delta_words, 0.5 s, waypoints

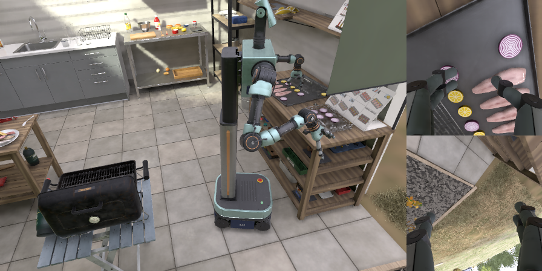R 619 910 1110, 57 82 -6, 55 -33 77, 126, tips 0 -75 146, 12 74 147, -12 74 147. L 703 974 1987, 0 100 1, -99 0 11, 56, tips 0 37 145, 12 -36 147, -12 -36 147. Base. Camera 1870, -3 58 81, 100 6 0

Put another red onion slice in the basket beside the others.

R up 2 away 6 tipaway 0t500500500i500500500m500500500 L down 3 away 5 tipaway 0 open 1t500500500i500500500m500500500 B471604405
